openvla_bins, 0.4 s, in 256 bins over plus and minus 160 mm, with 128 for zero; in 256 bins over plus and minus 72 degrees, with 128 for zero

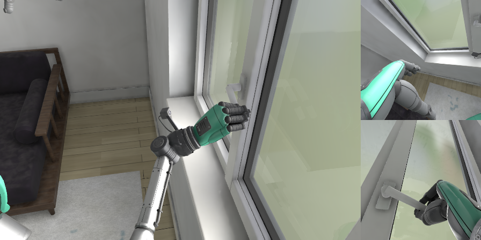R 162 -19 694, 93 -13 35, 22 -57 -79, 0, tips 15 35 124, 18 45 123, 6 45 69, -10 40 64, -21 39 58. L -308 -254 600, -1 79 61, -56 50 -66, 96, tips 15 12 123, 21 -106 124, 4 -106 125, -13 -107 122, -28 -104 102. Camera 1704, 1 -79 -61

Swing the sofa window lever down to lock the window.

128 128 128 128 128 128 0 130 134 122 129 124 125 128 130 125 128 128 125 128 128 126 128 128 128 128 128 128 255 128 128 128 128 128 128 128 128 128 128 128 128 128 128 128
